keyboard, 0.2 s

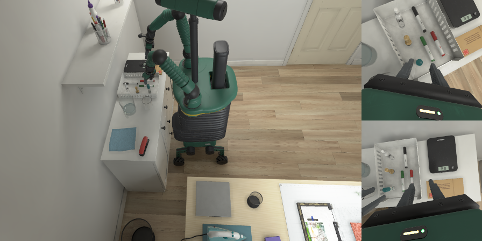R -383 1303 1562, -33 94 -3, -7 0 100, 42. L -369 1393 1353, -27 93 24, 67 0 74, 50. Base. Camera 1544, -6 83 56, 100 7 0

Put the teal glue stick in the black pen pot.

L> a3 f26 s3
